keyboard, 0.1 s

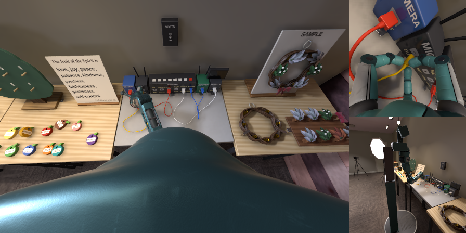R -218 667 490, -2 60 80, 86 -40 32, 15, tips 0 -18 136, 10 6 133, -15 9 136. Base. Head 1 64. Camera 717, 0 90 43, 100 0 0

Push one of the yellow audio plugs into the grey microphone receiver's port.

> f1 s4 i1 index 3 1 0
